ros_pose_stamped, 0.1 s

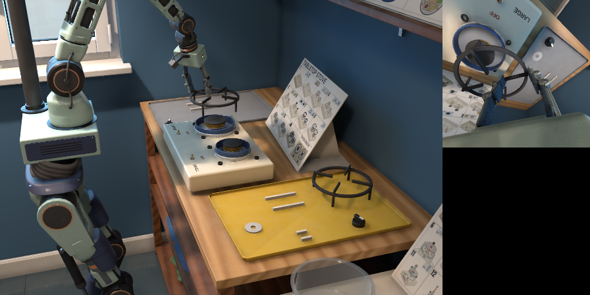R 489 206 1024, 24 25 -94, -71 70 0, 60. Base. Camera 49 -1535 1667, 26 86 -44, 96 -29 -1
pose: {position: {x: 0.4889, y: 0.2058, z: 1.0243}, orientation: {x: -0.378, y: 0.909, z: 0.069, w: 0.162}}
gripper: {position: 0.0603}
base: {forward: 0.0000, left: 0.0000, turn_left: 0.000}

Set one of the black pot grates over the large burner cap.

pose: {position: {x: 0.4779, y: 0.1642, z: 1.0130}, orientation: {x: -0.375, y: 0.910, z: 0.065, w: 0.163}}
gripper: {position: 0.0506}
base: {forward: 0.0000, left: 0.0001, turn_left: 0.000}
